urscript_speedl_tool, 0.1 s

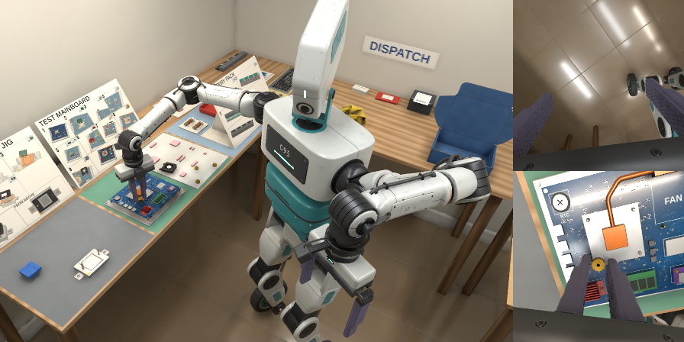R -380 1090 1128, 0 100 0, 77 0 64, 23. L 181 731 471, 0 100 0, -54 0 84, 128. Base. Camera 1146, 3 64 77, 100 -5 0

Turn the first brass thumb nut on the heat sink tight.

speedl(in_tool([0.000, 0.000, 0.000, 0.00, 0.00, -2.11]), a=5) # right
rq_move(210) # right
speedl(in_tool([0.000, 0.000, 0.000, 0.00, 0.00, 0.00]), a=5) # left
rq_move(0) # left
set_base([0.000, 0.000, 0.00])
